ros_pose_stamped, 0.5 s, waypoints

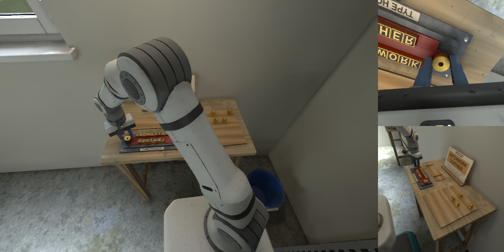R 451 382 840, 1 0 -100, -43 90 0, 29. Camera 1 141 1419, 64 -7 -76, -11 -99 0
pose: {position: {x: 0.4509, y: 0.3822, z: 0.8397}, orientation: {x: -0.220, y: 0.975, z: -0.001, w: 0.004}}
gripper: {position: 0.0291}

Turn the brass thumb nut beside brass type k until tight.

pose: {position: {x: 0.4501, y: 0.3822, z: 0.8404}, orientation: {x: 0.338, y: 0.941, z: 0.003, w: 0.004}}
gripper: {position: 0.0002}
